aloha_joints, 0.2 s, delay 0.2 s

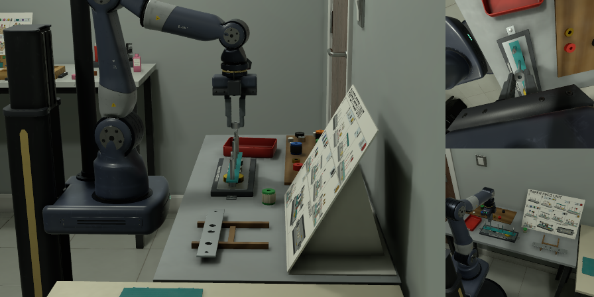R joints 7 3 100 0 77 84, 371 -38 132, 0 -1 -100, 100 -1 0, 21. Torso joints 340. Base. Camera 464 -1880 570, -7 96 -27, 100 6 -2
[0.119, 0.060, 1.739, -0.005, 1.340, 1.458, 0.19, 0.340, 0.000, 0.000, 0.000]

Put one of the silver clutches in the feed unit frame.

[0.115, 0.069, 1.763, -0.005, 1.307, 1.462, 0.00, 0.340, 0.000, 0.000, 0.000]
